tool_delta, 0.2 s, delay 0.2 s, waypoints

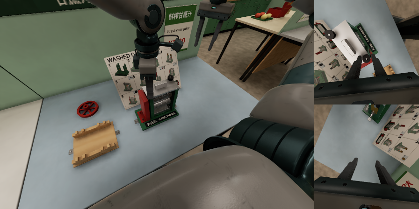R 242 250 582, 0 100 0, -79 0 62, 66. L -28 321 309, 0 100 0, 3 0 -100, 37. Base. Head -26 52. Camera 1378, 0 80 61, 100 0 0

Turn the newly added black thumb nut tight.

R500500500500500500500 L500499501500501500463 B501501500 E505500
